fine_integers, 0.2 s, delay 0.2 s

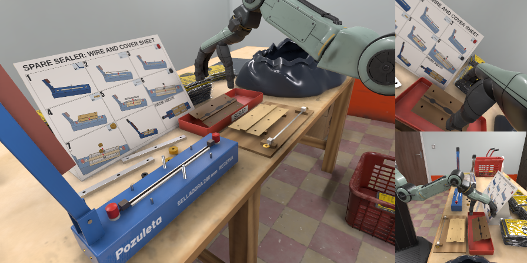R 494 578 128, 1 7 -100, 42 91 7, 103, tips 19 -5 149, 27 118 150, 5 118 150, -16 118 146. Base. Camera -239 406 352, 83 28 -48, 27 -96 -9
49400,57836,12762,-6689,-30582,-1107,10349,1943,-501,14892,2670,11763,14981,500,11754,14970,-1594,11813,14552,0,0,0

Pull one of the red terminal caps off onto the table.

49411,57775,13991,-6835,-30643,-13,10295,1954,-447,14836,2674,11764,14979,501,11796,14972,-1592,11798,14553,13,-4,0
